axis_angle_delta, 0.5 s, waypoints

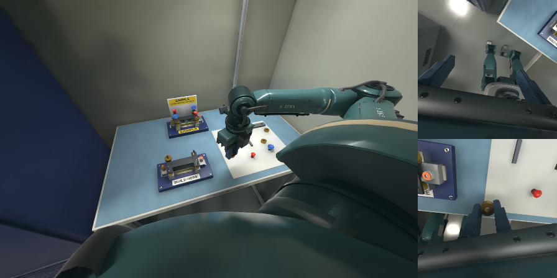R 308 -290 87, 0 0 -100, 5 -100 0, 22. L 300 217 337, 0 0 -100, 0 -100 0, 110. Base. Head -34 46. Camera 96 -46 479, 58 -40 -71, -57 -82 0

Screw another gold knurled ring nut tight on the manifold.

right position: 3.6 8.9 2.4; rotation: 0.01 -0.01 1.00 36.8; gripper: 0.0
left position: 0.0 0.0 0.0
head: 0.1 -0.1
